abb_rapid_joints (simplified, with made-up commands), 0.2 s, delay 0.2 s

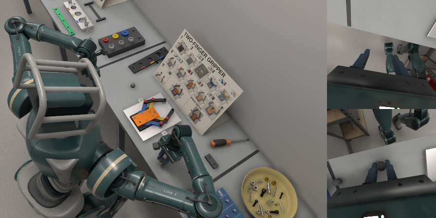R joints 107 71 -113 129 -73 87 71, 285 -262 837, -29 8 -95, 27 96 0, 24. L joints 110 64 -98 133 -77 91 -126, 325 225 906, 0 0 -100, -26 -97 0, 65. Torso joints 279. Base. Camera -166 -463 1995, 47 27 -84, 65 -75 13
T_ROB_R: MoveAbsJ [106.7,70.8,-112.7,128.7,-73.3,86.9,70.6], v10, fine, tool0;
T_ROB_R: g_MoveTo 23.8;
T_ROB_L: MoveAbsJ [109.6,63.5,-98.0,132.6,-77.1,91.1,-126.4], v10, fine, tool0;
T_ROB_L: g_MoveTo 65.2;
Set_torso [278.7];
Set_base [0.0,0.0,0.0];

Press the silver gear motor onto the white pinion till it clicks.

T_ROB_R: MoveAbsJ [111.9,68.8,-109.0,128.1,-66.3,91.5,73.0], v150, fine, tool0;
T_ROB_R: g_MoveTo 0.4;
T_ROB_L: MoveAbsJ [109.7,63.6,-98.0,132.6,-77.0,91.2,-126.5], v10, fine, tool0;
Set_base [0.0,0.1,0.0];
